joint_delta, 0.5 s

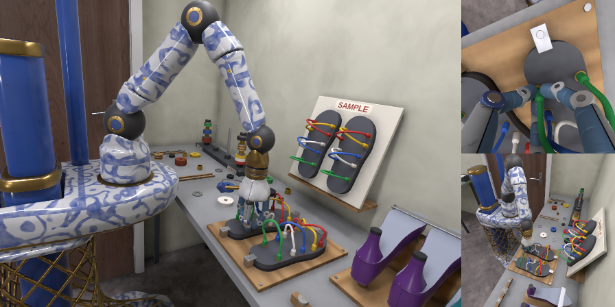R joints 34 31 -10 121 11 29 -93, 344 -265 50, 0 0 -100, 77 64 0, 6, tips 0 -10 146, 10 5 146, -10 5 147. Torso joints 536. Base. Camera -50 -770 451, 50 82 -29, 86 -50 9

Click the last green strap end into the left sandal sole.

R504518507499504483497501t500516491i478488486m522488486 T499 B500500500
